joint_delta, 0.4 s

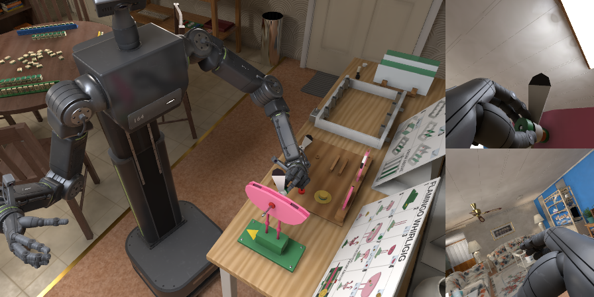R joints -15 15 66 131 -86 67 -155, 345 -409 385, 67 70 -24, 73 -58 35, 81, tips 13 -10 103, 18 89 104, 3 90 105, -11 90 102, -24 88 86. L joints 36 42 -69 68 31 68 61, 529 137 221, 22 -97 0, -45 -10 -89, 15, tips 15 -25 105, 21 -51 105, 5 -55 106, -8 -36 47, -18 -35 42. Torso joints 825. Base. Camera 868 -386 981, -54 47 -70, 69 73 -4

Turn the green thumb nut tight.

L500499500499500501499505t500503500i500498500m500497500r500501500l500500500
